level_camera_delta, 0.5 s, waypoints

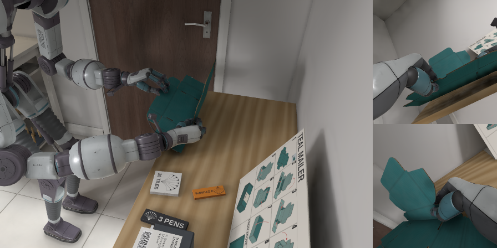R 43 731 978, 23 24 94, 97 -2 -23, 0, tips 24 50 152, 30 68 155, 6 64 152. L -89 695 1156, 83 52 -20, -50 86 13, 0, tips 21 -51 152, 30 -68 153, 5 -70 154. Base. Camera 1593, 1 60 80, 100 -2 0

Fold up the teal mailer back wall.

R484510500493500465500t494522491i499478491m500495497 L508504492501499504500t503480492i499514495m501510495 B500500500
